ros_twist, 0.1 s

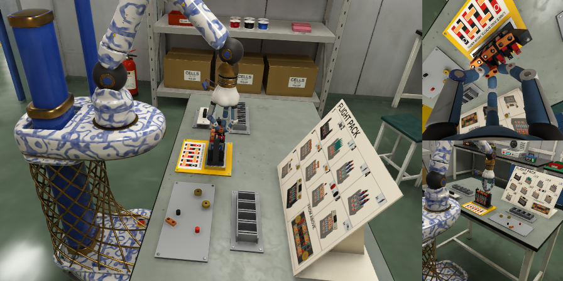R 444 -75 134, -4 0 -100, 94 34 -4, 17, tips 0 -15 146, 17 10 146, -13 7 146. Base. Camera 439 -1007 658, -3 85 -53, 100 6 4

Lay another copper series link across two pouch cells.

twist: {linear: {x: 0.000, y: 0.000, z: 0.000}, angular: {x: 0.00, y: 0.00, z: 0.00}}
gripper: {position: 0.002}
thumb: {thumb_x: 0.000, thumb_y: 0.000, thumb_z: 0.000}
index: {index_x: 0.000, index_y: 0.000, index_z: 0.000}
middle: {middle_x: 0.000, middle_y: 0.000, middle_z: 0.000}
cmd_vel: {linear: {x: 0.000, y: 0.000}, angular: {z: 0.00}}
